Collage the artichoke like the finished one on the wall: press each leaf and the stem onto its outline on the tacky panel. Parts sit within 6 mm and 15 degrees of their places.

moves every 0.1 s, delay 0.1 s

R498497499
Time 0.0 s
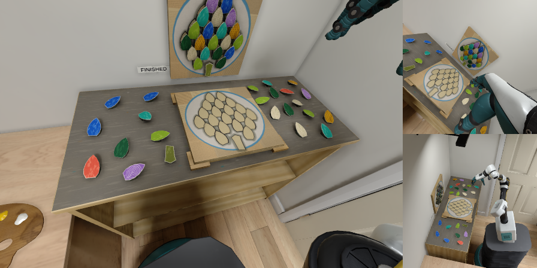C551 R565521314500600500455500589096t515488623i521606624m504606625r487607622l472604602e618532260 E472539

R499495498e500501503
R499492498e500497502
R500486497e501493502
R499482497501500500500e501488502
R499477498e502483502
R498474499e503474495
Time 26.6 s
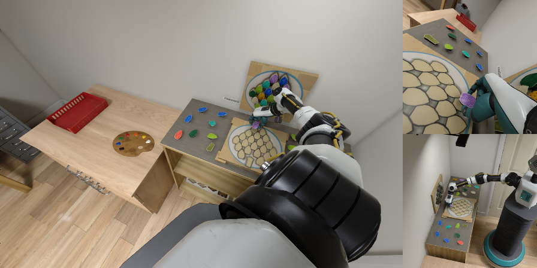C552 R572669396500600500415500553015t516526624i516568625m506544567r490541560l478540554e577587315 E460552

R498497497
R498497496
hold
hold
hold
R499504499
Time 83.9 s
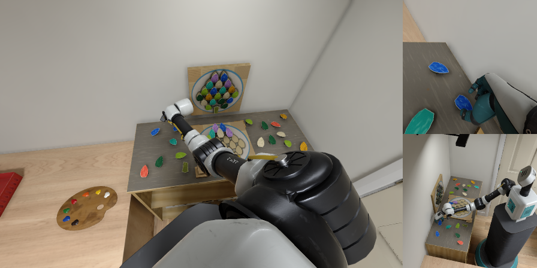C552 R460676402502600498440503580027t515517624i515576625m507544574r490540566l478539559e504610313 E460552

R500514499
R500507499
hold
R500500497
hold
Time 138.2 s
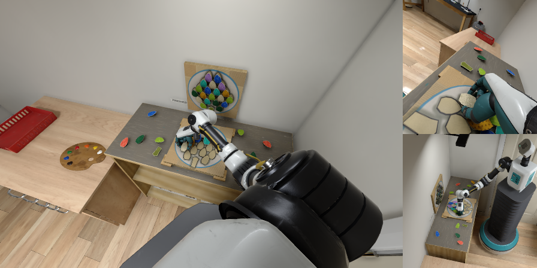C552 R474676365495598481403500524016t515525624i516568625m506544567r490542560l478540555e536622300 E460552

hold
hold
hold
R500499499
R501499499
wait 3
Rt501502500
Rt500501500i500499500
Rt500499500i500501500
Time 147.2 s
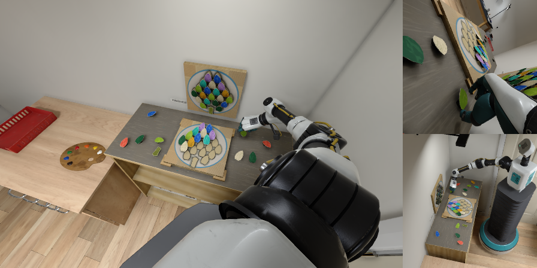C552 R557679392494593537400498490029t515516624i515577625m506543574r490540566l479539559e576594311 E460552

R499507499
hold
hold
hold
Rt501505500i500495500
hold
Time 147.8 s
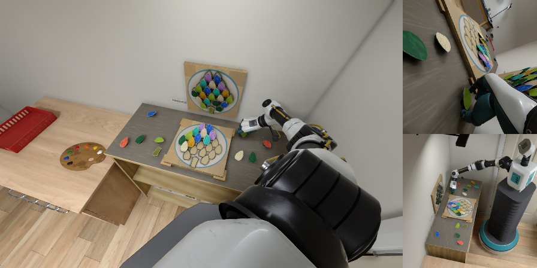C552 R557681393495593537400498490028t514517624i515577625m506543574r490540566l479539559e573595312 E460552

Ri500495500
Rt501505500i500496500
Ri500496500
Rt501505500
Rt501506500
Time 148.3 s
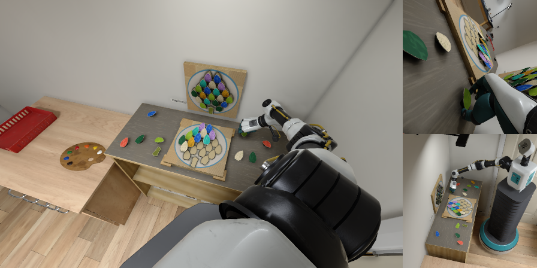C552 R557681393495593537400498490022t514520625i515571625m506543574r490540566l479539559e573595312 E460552

Rt501505499i500497499m500500499
R498497498t502505499i501495499m500500497r500500498l500500498
R498489498t502506499i501494499r500500497
R498478499500501501500t501505499m500500497l501500497
R496465501501505500500i500496499m500500497r500500497
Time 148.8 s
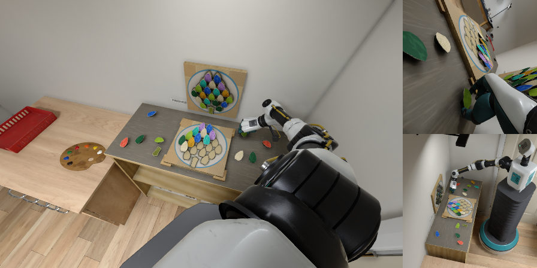C552 R557680392495593537400498490019t515522624i516569625m506543572r490540564l479539557e577593311 E460552

R491460502500509500500r500501498l500501498
R483466503500515500500m500500498
R478478505500520500500
R477487506500522500500
R479492505500520500500
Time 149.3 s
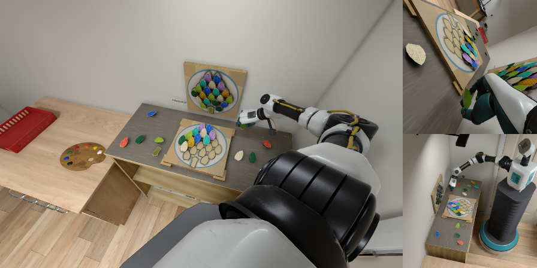C552 R551666395503593537401498513018t515522624i515569625m506543568r490541561l478540555e588578309 E460552

R480496504500518500500
R481498502500517500500
R481497503501517500500
R480498502501518500500
R478498501501520500500
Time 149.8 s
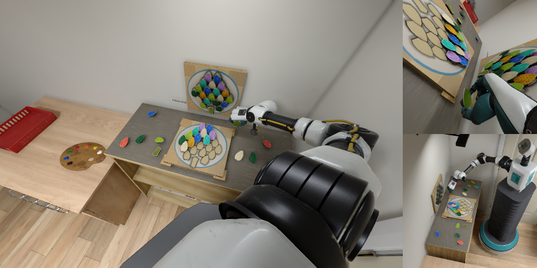C552 R543665397514593534409499541018t515523624i515568625m506543568r490541561l478540555e586589303 E460552

R477498501500521500500r499501499
R473497500500524499500i500496500
R468498499500529499500i500497500
R463498497501533499500
R460498495501535499500
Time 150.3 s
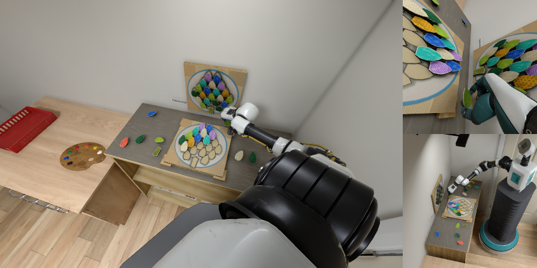C552 R531665396526593525433499574018t515523624i515568625m506543568r490541560l478540555e569611297 E460552

R459497492500535499500
R459497489500535499500i501496499
R460498487500535499500m500501499l501500499
R459499484500535499500t499504500
R459499481500535499500r500500499
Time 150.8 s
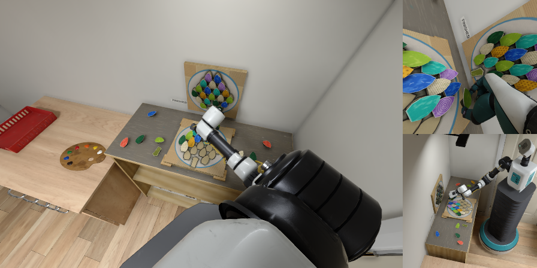C552 R512664391536593506485499599017t515523624i516567625m506544568r490541560l479540555e533626294 E460552

R458498478500534499500
R457497476500534499500t501505499
R457497473499534499500
R457497470499534500500
R456498468500534500500
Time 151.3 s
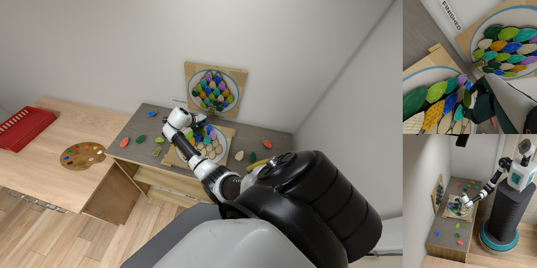C552 R492664379534593485542500591017t514524624i516567625m506544567r490541560l479540554e503621295 E460552

R457498466500534500500
R458498465500533500500
R465497469500527500500
R475497477500519500500
R487498487499510500500
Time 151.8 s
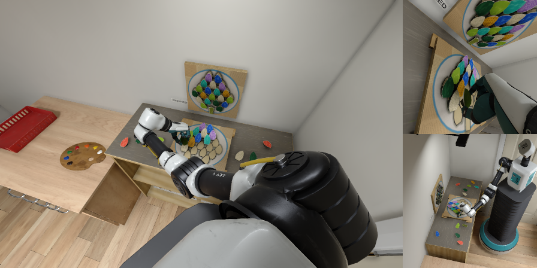C552 R472664364523593470581499559016t514524624i516567625m506544567r490541560l479540554e486612297 E460552

Rt501502500i500496500
R500499498
R500498499500500501500
Rt500504499m500500501r500500501l500500501
hold
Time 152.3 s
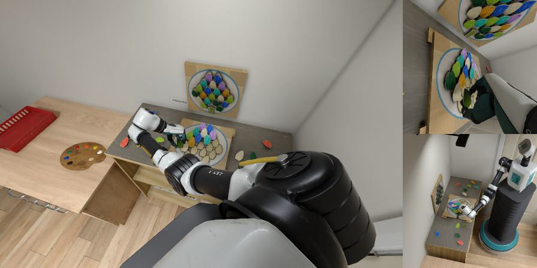C552 R470664362520593468584500554017t515523624i516567625m506544567r490541560l479540554e484611297 E460552

B501501498
Ri500496499 B504505490
R500499499t500504500 B510511477
B516518463
B522524450
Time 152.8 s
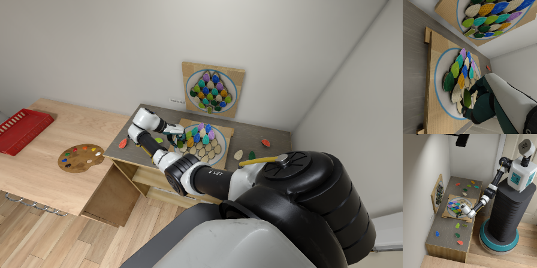C552 R469663362520593468584501554016t515524624i515566625m506544568r490541561l478540555e482611297 E460552

B527528440
Rt500503499i500498499 B531532431
Ri500498500m500500501r500500501 B533534426
Rt500502500i500499500m500500502l501500501 B534534424
Rt500504500i500496500 B534534425
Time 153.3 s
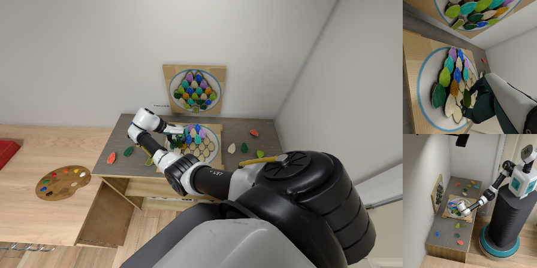C552 R470664362520593468584500554016t515524624i515567625m506544568r490541561l478540555e484611298 E460552

Rt500503499 B531532429
Rt500503499i500496499 B528529436
B524525445
Ri501498500m500500501r500500501l500500501 B519520457
Rt500502500i500498500 B512513471
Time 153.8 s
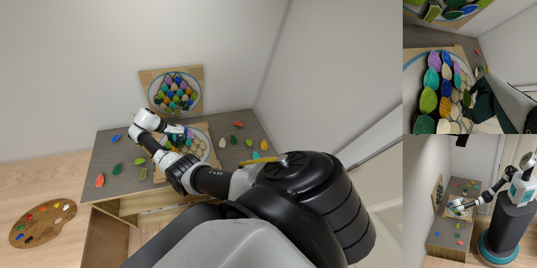C552 R471664362520593468584500554016t515524624i515566625m506544570r490541562l479540556e486611298 E460552

Ri500498500m500500502r500499502l500499501 B506507486
Rl500499501
hold
Rm500500501r500500501
Rl501500501
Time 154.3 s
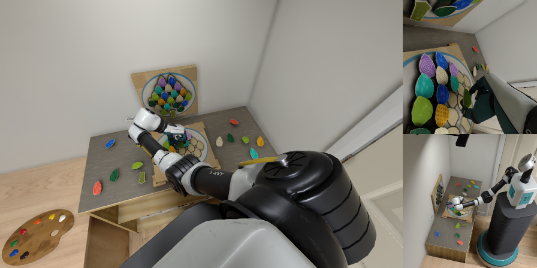C552 R470664362520593468584501554017t514524625i515567626m506544572r490540564l478539558e485611297 E460552

Rm500500501
hold
Ri500498500
hold
hold
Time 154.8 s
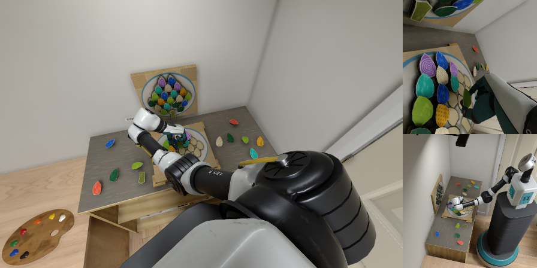C552 R470664362520593468584500554017t514524625i515567626m506544572r490540565l479539558e485611297 E460552

Ri500498499
Rm500500501
R499500499
R499502499501500499500
R500506499
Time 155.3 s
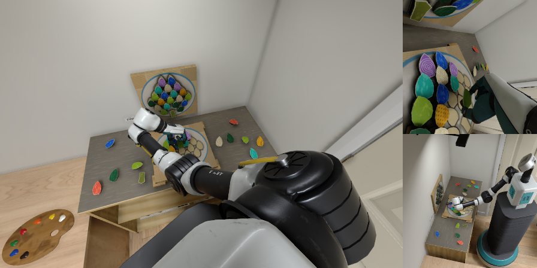C552 R470664362520593468584500554017t514524625i515567625m507544573r490540565l479539558e484610298 E460552

R500509499502500498500
R500510499
R500507499
R500503499
hold
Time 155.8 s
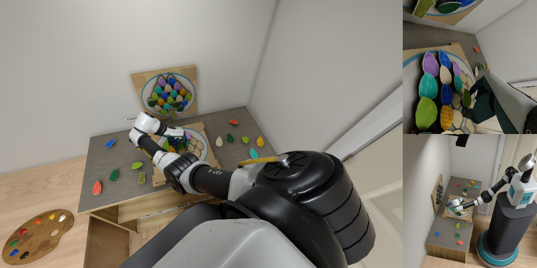C552 R470669362522593470584498554017t514524625i515567625m507544573r490540565l479539558e484610298 E460552

hold
R501507498
R501514498
R501517498
R500513499
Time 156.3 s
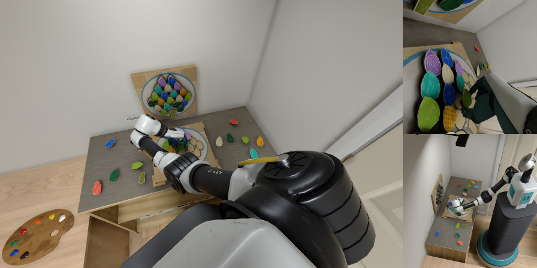C552 R470673362522593470584498554017t514524625i515567625m507544573r490540565l479539558e484609299 E460552

R500508499
hold
hold
hold
hold
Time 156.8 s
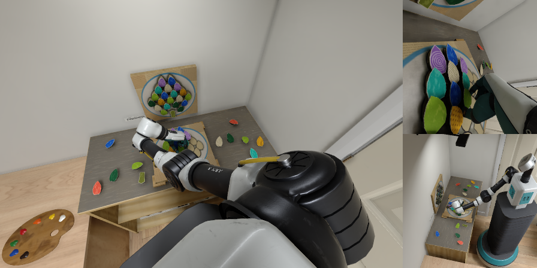C552 R470676362522593470584498554017t514524625i515568626m507544573r490540565l479539558e483608300 E460552

hold
R501499498
hold
hold
hold
R501498499t500501500i500499500
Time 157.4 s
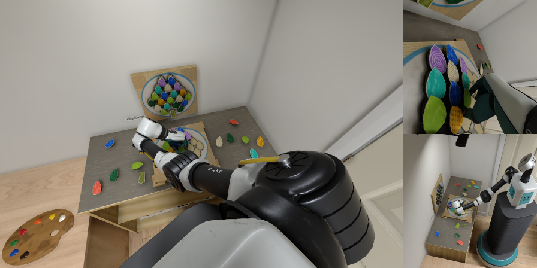C552 R471676362522593470584498554017t514524625i515568626m507544573r490540565l479539558e483609299 E460552

R501497499t500499500i500500501
R502494498t500498500i500502500
R502491497t500496500i500504500
R501488497t500494500i500507499
R502486498t501496500r500500501l500500501
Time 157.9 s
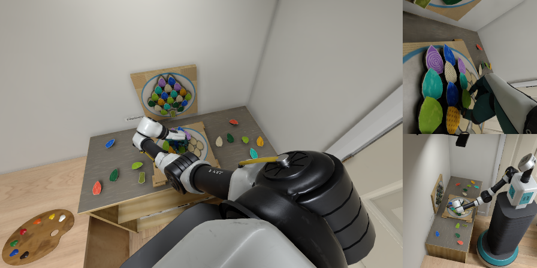C552 R471674361522593470584498554023t514520625i515572626m507544573r490540565l479539558e484610298 E460552

R508481500501500500500t501498500m500500501
R519479502502502500500r500500501
R538482504503504501500
R554487506504505503500
R565492507505506503500
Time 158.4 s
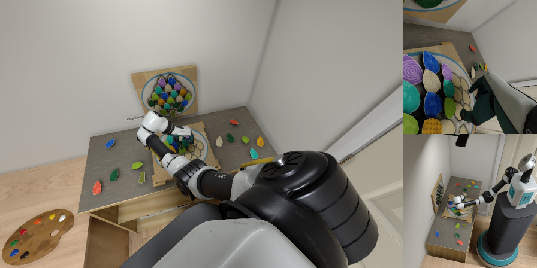C552 R484666363519594473586497550027t515517625i515576625m507544574r490540566l479539559e495618295 E460552

R568495508506507503500
R568497508507507503500t500501500
R569498508507507503500
R569498507507507502500
R568498507506507502500
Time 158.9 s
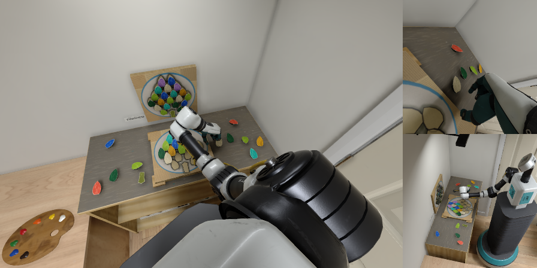C552 R517665368511598481592497540026t515518625i515576625m507544574r490540566l479539559e524625294 E460552

R569498508506507502500
R569498508507507502500
R569498508507507502500
R569498508507507502500
R568500508507507502500
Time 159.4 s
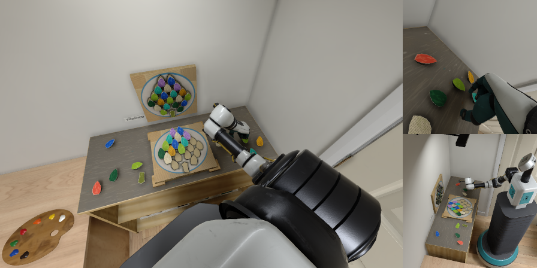C552 R550666372505599491596497528026t515518625i515576625m507544574r490540566l479539559e558618296 E460552

R567505508507507501500
R558512506506506501500
R549517505505505501500
R530518503
R515514502
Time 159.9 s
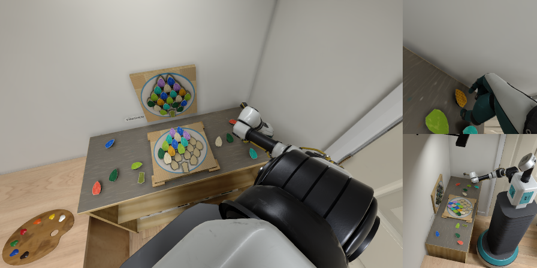C552 R576672376503600500598497519026t515518625i515576625m507544574r490540566l479539559e577605296 E460552

R503508500501500500500
hold
hold
hold
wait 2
R499498501
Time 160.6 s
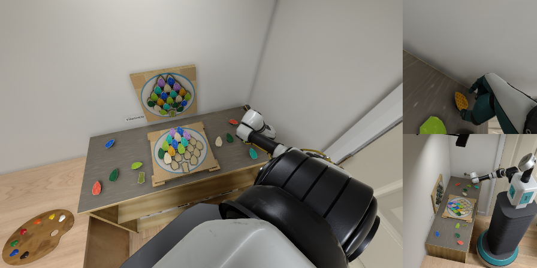C552 R577675376503600501598497519026t515518625i515576625m507544574r490540566l479539559e577606296 E460552

R498498501
hold
hold
hold
R499507499t500498500i500502500
R498515499
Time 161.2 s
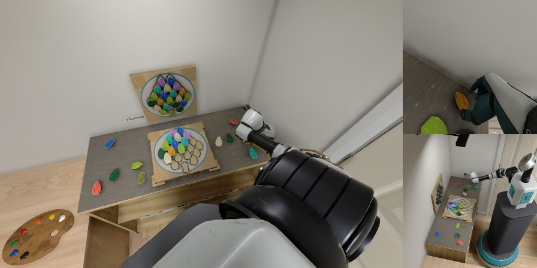C552 R577675377503600501598497519027t515518625i515576625m507544574r490540566l479539559e575607296 E460552

R498518499
R498514500
R500508499
hold
hold
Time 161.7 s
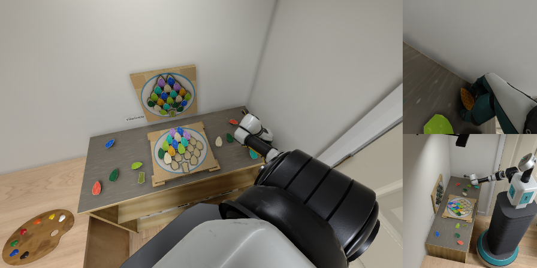C552 R577681376502600501598498519029t515517625i515577625m507544574r490540566l479539559e571611295 E460552

hold
Rt500506500i500495500
hold
Ri500495500
Rt500506500i500495500
Ri500495500
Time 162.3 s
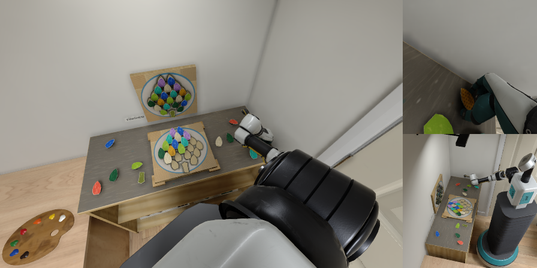C552 R577681377502600501598498519023t515519625i515572625m507544574r490540566l479539559e571611295 E460552

Rt500506500
Rt500505499i500497499m500500499
Rt501506499i501496499m500500497r500500497l500500498
R500498499t501508498i501494499l501500497
R499490499m500500497r500500497
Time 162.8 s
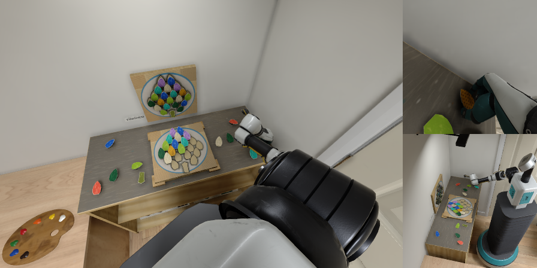C552 R577681377502600501598498519020t515521625i515569625m507544572r490540564l479539558e571611295 E460552

R498479500m500500497r500500497l501501498
R491466500500499499500t500505499m500500497l500501498
R481460499500497499500m500500497r500501498
R462466499500494500500
R447477499499491500500
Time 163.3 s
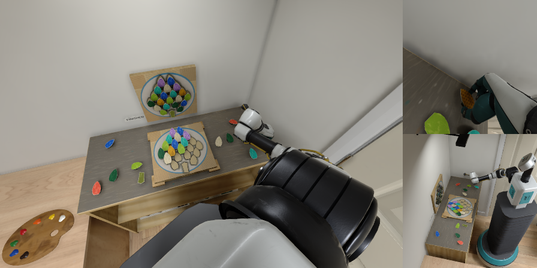C552 R572669376503600501598497522018t515523624i516568625m507544568r490541561l479540555e576606296 E460552

R435488499499490500500
R431494499500489500500
R430499499500489500500
R431499499500489500500
R431499499500489500500
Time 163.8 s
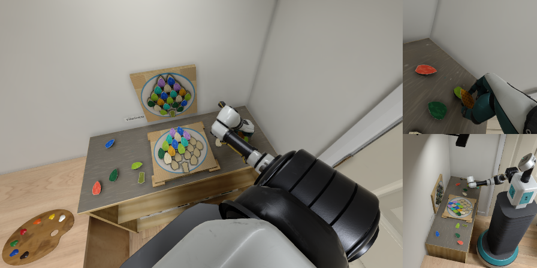C552 R542665376503600501592497538017t515524624i516568625m507544567r490541560l479540555e551622293 E460552

R432499499500489500500
R432499499500489500500
R432500499500489500500
R432501499501489500500
R434502499501489501500
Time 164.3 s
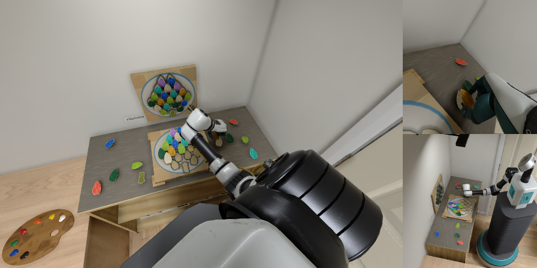C552 R509665376503600501584497555016t515524624i516567625m507544567r490541560l479540555e521627290 E460552

R440504499500490501500
R451506498500492500500
R469507498500495500500
R485505499
R496502499
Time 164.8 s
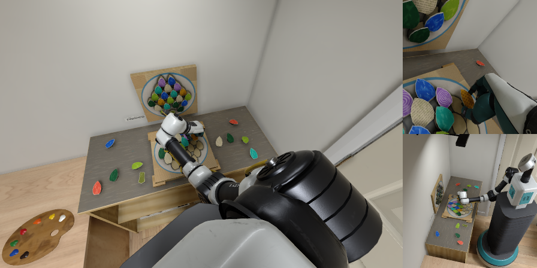C552 R486668376503600501576497565016t515524624i516567625m507544567r490541560l479540555e506625289 E460552

hold
hold
R500498499
hold
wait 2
R501499498
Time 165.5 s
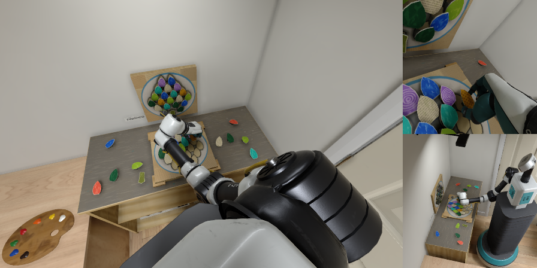C552 R485669376503600501576497565016t515524624i516567625m507544567r490541560l479540555e505625289 E460552

hold
hold
Rt501504500
hold
hold
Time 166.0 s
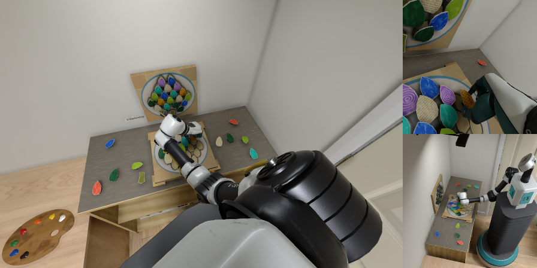C552 R485669376503600501576497565016t515525624i516567625m507544567r490541560l479540555e506625289 E460552

R500505500
R500513500
R500517500t501504499i500495499
R500514499
R499507499
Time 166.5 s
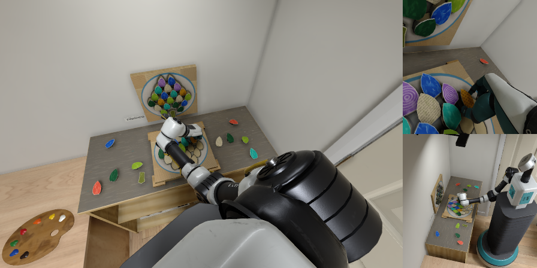C552 R485675376503600501576497565015t516525624i515567625m507544567r490541560l479540555e506625289 E460552

hold
hold
hold
Rt500503500i500497500
R501497499t500501500i500499500
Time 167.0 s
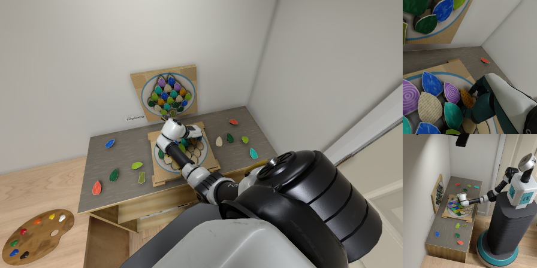C552 R485676376503600501576497565015t516525624i515567625m507544567r490541560l479540555e506625289 E460552

R502494498t500499500i500501500
R503491498t500497500i500503500
R502488498t500495500i500505500
R501486498t500494500i500507500m500500502r500500502l500500502
R502481498501496500500t500496500m500500505l500499503
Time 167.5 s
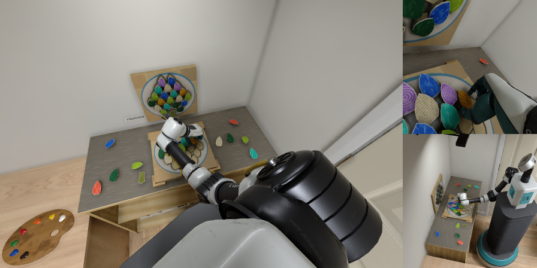C552 R486672376502600502576497565023t516520624i515572625m507544568r490541561l479540555e506625289 E460552

R504479498501490501500t499498500m500500506
R510481496500481501500r500500502l500499502
R514487495500473501500l500500502
R518493494500468501500r500500502
R519496495501465501500m500500501r500500502
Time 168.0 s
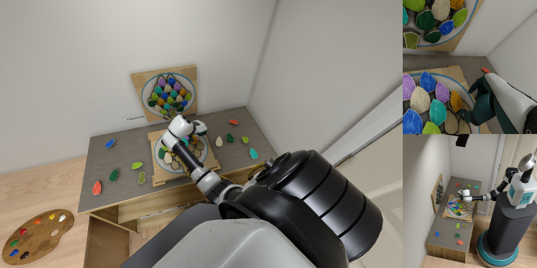C552 R491665375500600502550498587026t515518624i515575625m507544573r490541564l478539559e519629283 E460552

R520498495501465502500
R520499495500464502500r500499501
R520499494500465502500r500499501
R521498494500465501500
R521498494500464501500
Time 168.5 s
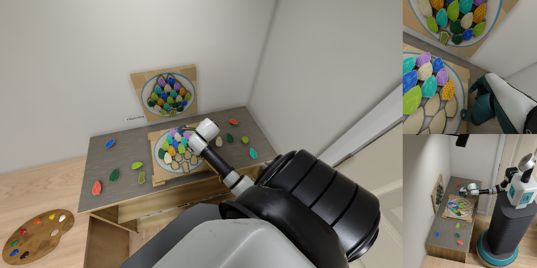C552 R501665372496600502493498600026t515518624i515575625m507544574r490540566l478539559e549627280 E460552

R521498494499465502500
R522499494498465502500
R523499495498465502500
R524499495498465501500
R524499495498466501500
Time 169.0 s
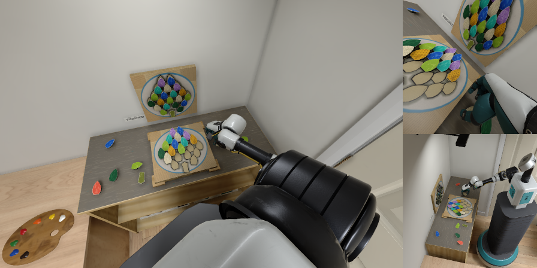C552 R511665369495600497438499578026t515518624i515575625m507544574r490540566l478539559e580605291 E460552

R524499495498469501500
R523498496498471501500
R523498496498472501500
R523498496498472500500
R524498495498472500500
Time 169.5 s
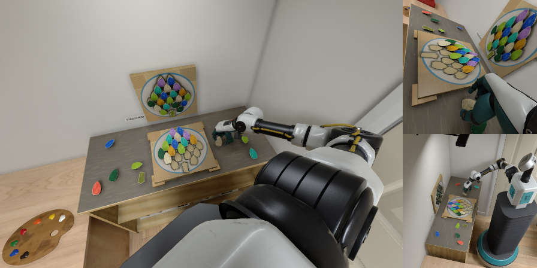C552 R523665367497600492408500539026t515518624i515575625m507544574r490540566l478539559e590581305 E460552

R527498494497469500500
R531498492497466500500
R536498490497464500500
R541498488496464500500
R547501486496465499500
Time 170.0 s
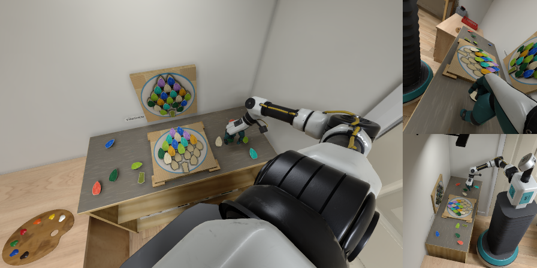C552 R540665363503599488401501485026t515518624i515575625m507544574r490540566l478539559e586581309 E460552

R552505485496466498500
R553513485496471497500
R547519486496479496500
R532520490497487497500
R516516494
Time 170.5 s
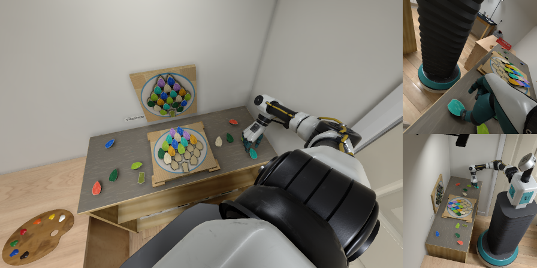C552 R562672357511598486416502446026t515518624i515575625m507544574r490540566l478539559e581590310 E460552

R505509496
R501503497500499498500
hold
hold
hold
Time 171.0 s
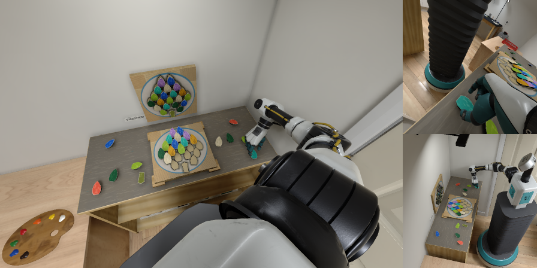C552 R564674357513598485417503444026t515518624i515575625m507544574r490540566l478539559e579592309 E460552

hold
hold
R498498499
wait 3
R499507499t500498500i500502500
R499515498500499500500
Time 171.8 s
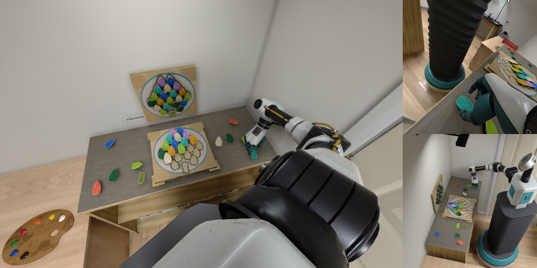C552 R564675357513598486417503444027t515518624i515575625m507544574r490540566l478539559e578593309 E460552

R498518498i500502500
R498514499
R498507499
hold
hold
